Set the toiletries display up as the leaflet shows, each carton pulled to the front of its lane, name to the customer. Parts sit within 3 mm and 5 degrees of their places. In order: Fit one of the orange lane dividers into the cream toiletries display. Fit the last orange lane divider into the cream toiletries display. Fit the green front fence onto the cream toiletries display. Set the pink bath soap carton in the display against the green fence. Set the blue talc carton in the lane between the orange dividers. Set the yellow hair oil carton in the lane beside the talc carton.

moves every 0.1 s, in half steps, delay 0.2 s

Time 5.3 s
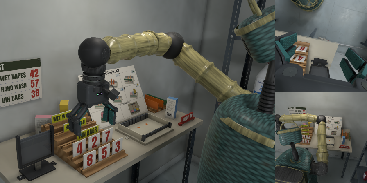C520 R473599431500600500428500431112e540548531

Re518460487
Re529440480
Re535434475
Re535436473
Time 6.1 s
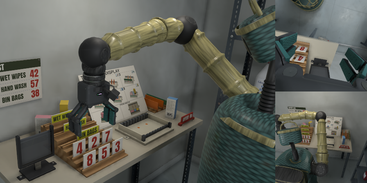C520 R473599430500600500428500431112e549530524

R500498500e533448459
Re532450457
R500498500e532452453
Re532454451
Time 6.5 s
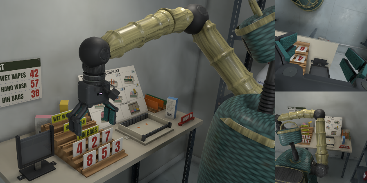C520 R473599430500600500428500431112e556519515

Re531456449
Re529460447
Re529462447
R500498500e529466445
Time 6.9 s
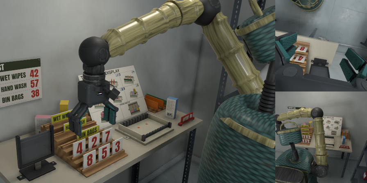C520 R473599430500600500428500431112e563509505

R500498500e527470446
Re517480465
hold
hold
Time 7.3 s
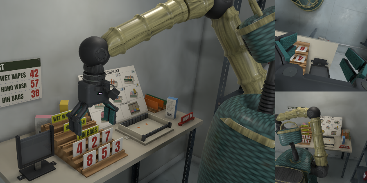C520 R473599430500600500428500431112e569502493

hold
hold
R500500502500500500460
R505504520500500500460e502508532
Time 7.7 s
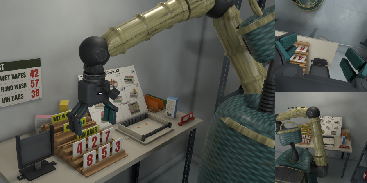C520 R473599430500600500428500431112e569501491

R514508542500500500460e502520570
R525514575500500500460e501540623
R530518601500500500460e510548646
R532522617e532536625
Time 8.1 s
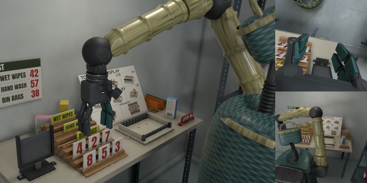C520 R475600437500600500428500431065e569503498

R535522620500498500500e550520596
R539520618e560514582
R537520620e561516578
R536522624e561520574
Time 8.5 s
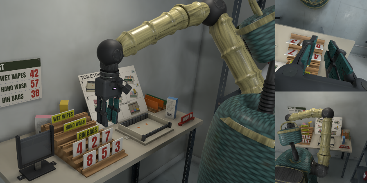C520 R482605462499600500428499430030e575510525

R535522622502498498500e562522570
R537520620e564524568
R537520620e566526566
R537522620500498500500e565528562
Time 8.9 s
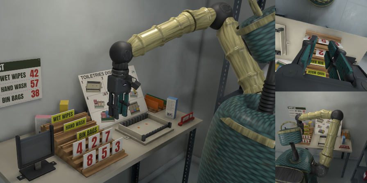C520 R490609488500600500429499430030e589515543

R537522620e565530558
R537520620e564532554
R535520620e563534550
R535520620502498500500e561536546
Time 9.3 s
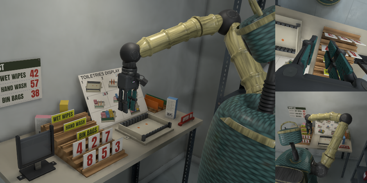C520 R498614515499600499430499429030e604521557

R535522622e560536542
R537522622502498498500
R535520620
R535520622502498500500
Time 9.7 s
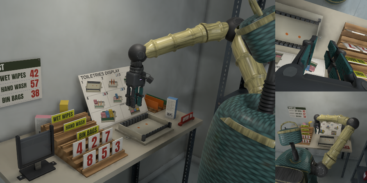C520 R506619541499600499431499428030e618530568

R535520622
R535518620
R535520620502498500500e541532520
R535520620e537530517
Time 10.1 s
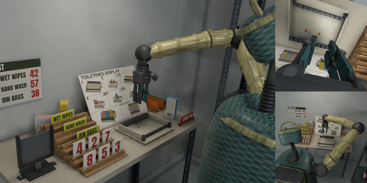C520 R513623567500600499431499427030e630539576

R535518620
R535520622
R533520623502498500500
R533520623
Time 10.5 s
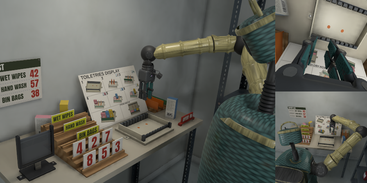C520 R521628593500600499432499427030e638547581

R533518621
R535518618
R531516609
R522512584
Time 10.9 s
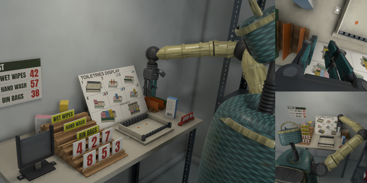C520 R529633620500600499433499426030e642556585

R514506557
R506500527
R501496506502498500500
hold
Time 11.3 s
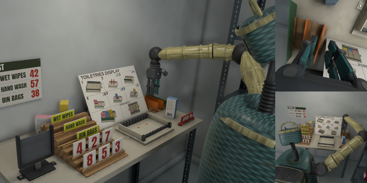C520 R534636636500600499433499426030e642561587

hold
R498498500
hold
R501506496
R508520487e512498498
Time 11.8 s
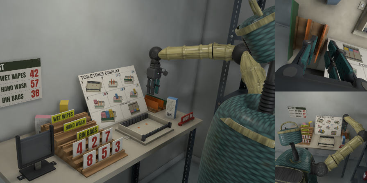C520 R534636637500600499433500425030e642561587

R514538482
R516550482502500500500
R512556486
R505556491
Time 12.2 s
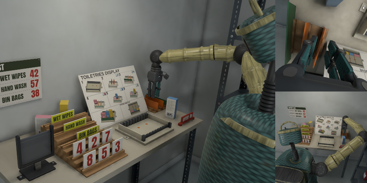C520 R536642634500600500433500426030e644561587

R501546496
R500532498
R500518500
hold
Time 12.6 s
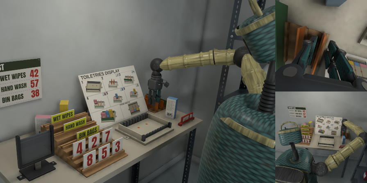C520 R537653633500600500433500425030e645565589

hold
R500498498
hold
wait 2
R498498498
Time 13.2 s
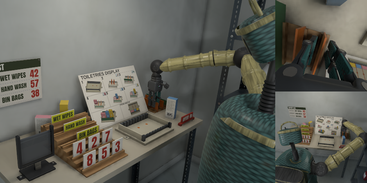C520 R537654633500600500433500426030e645566589

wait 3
R500498498500500500470
hold
hold
R500500500
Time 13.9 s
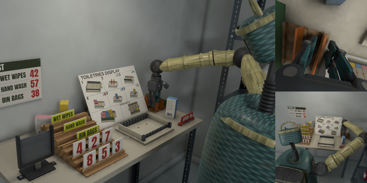C520 R537654633500600500433500426027e645566589

hold
hold
R500490498
R500474498
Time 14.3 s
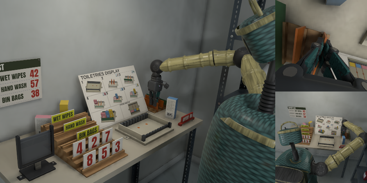C520 R537654633500600500433500426003e645566589

R500448498
R500420498
R500396498
R499380496
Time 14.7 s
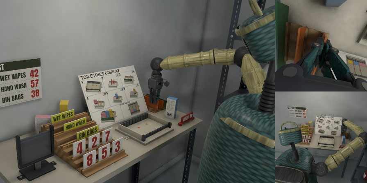C520 R537649633500600500433500426003e646564588

R504376487
R514384472
R530412451
R542452427e559476478
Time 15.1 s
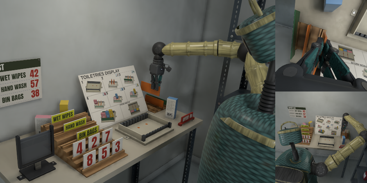C520 R537625632500600500433500426003e648556585

R539492406
R521520388
R498538381
R475546380
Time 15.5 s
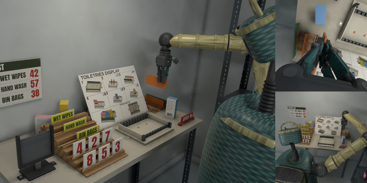C520 R545613617499600501433501426003e660551580

R461548382
R451550384
R448550388
R448552388
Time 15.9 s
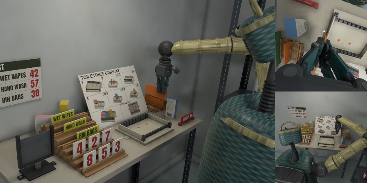C520 R542622592500600501433501426003e660549579

R450552390
R451552396
R460550415
R474546445
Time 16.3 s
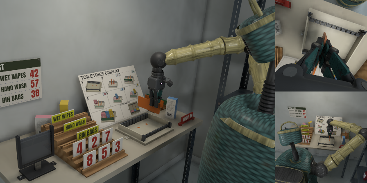C520 R531632569501600501433501426003e647545579

R488532471e472498500
R496516488e488496498
Re498498498
hold
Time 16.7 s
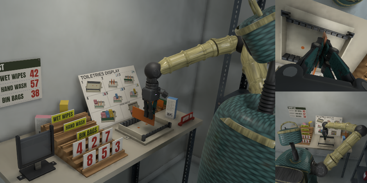C520 R525642556500600501433501426003e636544579

hold
R500502498
R499506496
R499508496498500500500
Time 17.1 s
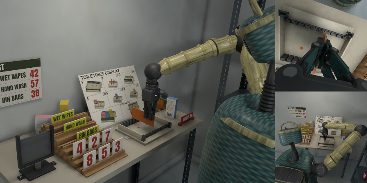C520 R525642556500600500433500425003e636544579

R500510498
R500510500
R500512498
R498510498
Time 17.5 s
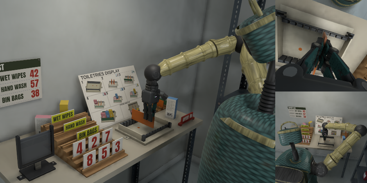C520 R525644555500600499433499426003e636545579

R496510503
R496510503
R496510503
R498510500
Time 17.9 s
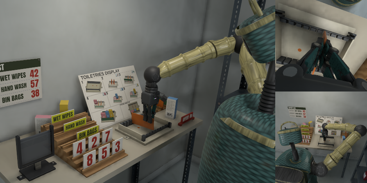C520 R525646555500600499433499426003e635545580

R498510500
R500512500
R500510498
R500510498
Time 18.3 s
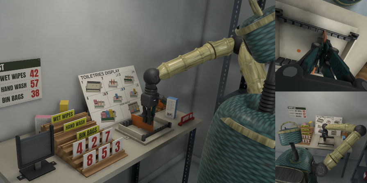C520 R524649556500600499433499426003e634547581

R500510498
R500512498
R500510498
R500508498
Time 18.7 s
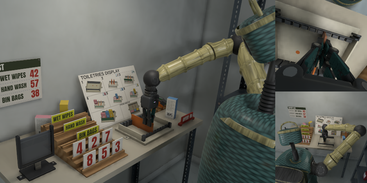C520 R525651556500600499433500425003e633547581

hold
hold
R500500500
hold
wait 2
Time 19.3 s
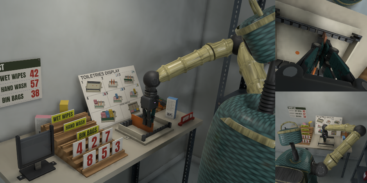C520 R525652556500600499433500426003e633548581

R498500498500500500524
hold
hold
R500500500
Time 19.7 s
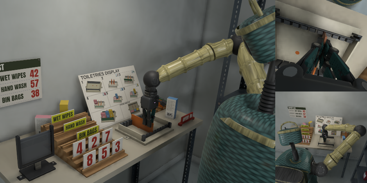C520 R524652556500600499433499425009e633548581

R500496500
R500484500
R500466500
R501438510
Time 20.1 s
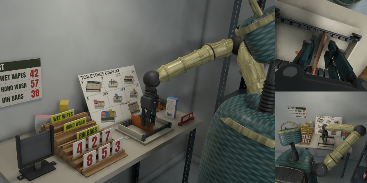C520 R524651556500600499433499425030e633548581

R504416526500506500500
R508420555500532500500
R510440583500560500500
R510466600500580500500
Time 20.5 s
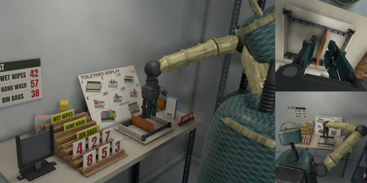C520 R525637560499600499430499429030e638544579

R510484604502592498500
R512496599502598498500e502480488
R509500594502598500500e496478486
R510502587502598500500
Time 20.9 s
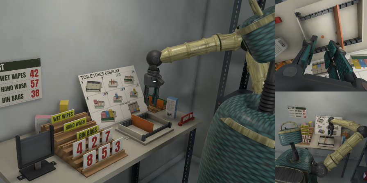C520 R527631581500600499402499482030e644542577

R510502585502598500500
R508502584502596500500
R507500582502596498500
R509500580502596498500e472482490
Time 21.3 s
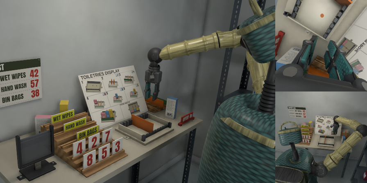C520 R529631600499600500415500553030e642538575

R509500581502596500500e470482490
R510500585502596500500e469488492
R509502590502596500500e463494495
R509502596502596500500e457498498
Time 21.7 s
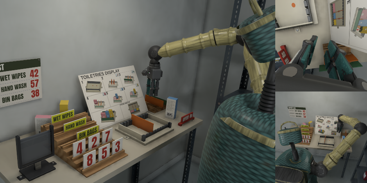C520 R531631618500600500471500596030e637535573

R510502600502594500500e454504500
R512504601502586500500e452516507
R512510597502574500500e455526512
R508516574502548500500e465526513
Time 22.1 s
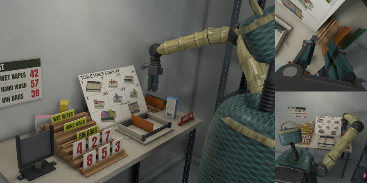C520 R533632639500600499541501591030e628535573

R504520544502522500500
R501514518
hold
hold
